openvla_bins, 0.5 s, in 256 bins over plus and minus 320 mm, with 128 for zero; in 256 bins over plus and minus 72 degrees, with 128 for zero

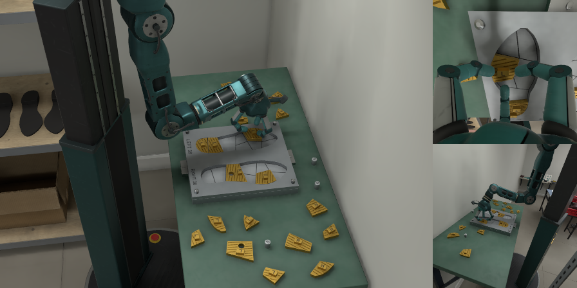R 121 -44 1889, 0 72 69, -37 65 -67, 39, tips 0 -28 136, 24 14 137, -24 14 136. Base. Camera 1339, 0 -71 -70

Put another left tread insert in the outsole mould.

141 146 100 127 96 83 68 128 128 128 128 128 128 128 128 128 128 128 128
